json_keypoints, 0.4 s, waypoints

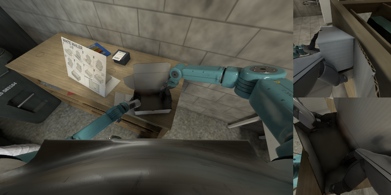R 406 -130 64, -62 -14 -77, 67 41 -62, 74, tips 15 3 124, 21 91 125, 4 93 125. L 444 83 34, 83 9 -56, -12 99 -1, 0, tips 11 -36 125, 21 -47 124, 4 -50 122. Base. Head 0 60. Camera 95 0 640, 51 0 -86, 0 -100 0
{"right": {"points": [480.7, -113.5, 156.9, 374.6, -149.6, 93.2, 437.7, -111.0, 35.5], "thumb": [15.3, 2.8, 124.4], "index": [20.8, 90.7, 125.1], "middle": [4.2, 92.5, 125.0]}, "left": {"points": [344.9, 72.0, 101.1, 442.7, 93.2, 34.2, 445.1, 73.3, 34.3], "thumb": [11.0, -36.3, 124.6], "index": [20.7, -46.9, 123.7], "middle": [3.6, -49.7, 122.5]}, "base": [0.0, 0.0, 0.000], "head": [0.002, 1.040]}

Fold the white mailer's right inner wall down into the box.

{"right": {"points": [476.2, -128.5, 157.1, 373.3, -150.8, 83.6, 444.8, -125.6, 32.7], "thumb": [15.0, 2.7, 124.0], "index": [21.3, 90.3, 125.3], "middle": [3.2, 87.5, 125.0]}, "left": {"points": [345.4, 73.0, 97.0, 443.0, 94.9, 30.0, 445.4, 75.0, 30.0], "thumb": [18.7, -68.2, 109.8], "index": [19.1, -33.0, 116.8], "middle": [4.6, -42.6, 118.7]}, "base": [-0.1, 0.0, 0.000]}
